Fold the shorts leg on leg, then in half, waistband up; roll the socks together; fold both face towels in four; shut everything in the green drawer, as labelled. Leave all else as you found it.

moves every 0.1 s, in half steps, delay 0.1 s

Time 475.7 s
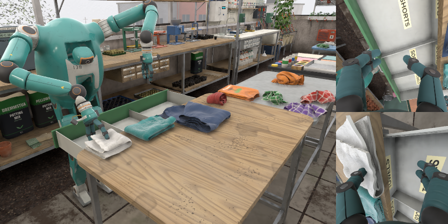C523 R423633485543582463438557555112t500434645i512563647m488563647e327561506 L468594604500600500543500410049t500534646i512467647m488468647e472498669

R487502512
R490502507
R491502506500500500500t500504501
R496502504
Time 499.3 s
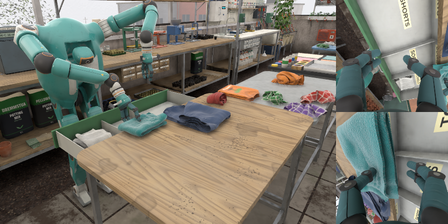C523 R457629522547581464442559556064t500459646i512539647m488540647e364554520 L468594604500600500543500410049t500534646i512467647m488468647e472498669

R504496496t500505500i500495500m500495500
R503498497499500499500t500505500i500495500m500495500
R503496497t500505500i500495500m500495500
R503496497t500505500i500495500m500495500
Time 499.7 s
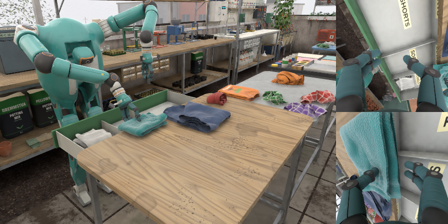C523 R458628521548580464442560555053t500464646i512534647m488535647e364554520 L468594604500600500543500410049t500534646i512467647m488468647e472498669

R504496496499500499500t500505500i500495500m500495500
R504496496t500505500i500495500m500495500
R503498497499500499500t500506500i500495500m500495500
R503496497t500506500i500495500m500495500
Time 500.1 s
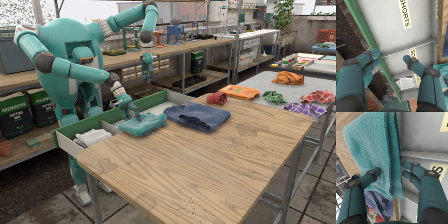C523 R459627520549579463443561555042t500469646i512528647m488529647e364553520 L468594604500600500543500410049t500534646i512467647m488468647e472498669

R503496497t500506500i500494500m500495500
R503496497499500499500t500506500i500495500m500495500
R503496497t500506500i500494500m500495500
R503498497t500506500i500495500m500495500
